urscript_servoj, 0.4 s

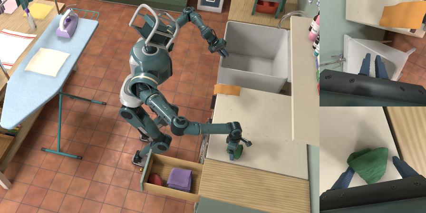R joints 89 43 -96 61 -93 76 30, 617 -362 868, 17 -5 -98, -20 -98 2, 100. L joints 94 69 -79 131 63 -78 -28, 475 252 1029, 70 -3 -72, -72 2 -70, 14. Torso joints 335. Base. Camera 399 -1351 2458, -14 60 -79, 97 23 0
servoj([1.5523, 0.7429, -1.6710, 1.0569, -1.6301, 1.3218, 0.5297]) # right
rq_move(24) # right
servoj([1.6332, 1.2068, -1.3717, 2.2846, 1.0918, -1.3550, -0.4972]) # left
rq_move(223) # left
set_torso([0.335])
set_base([0.000, 0.000, 0.0000])

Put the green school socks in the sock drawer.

servoj([1.5439, 0.7403, -1.6720, 1.0525, -1.6318, 1.3135, 0.5288]) # right
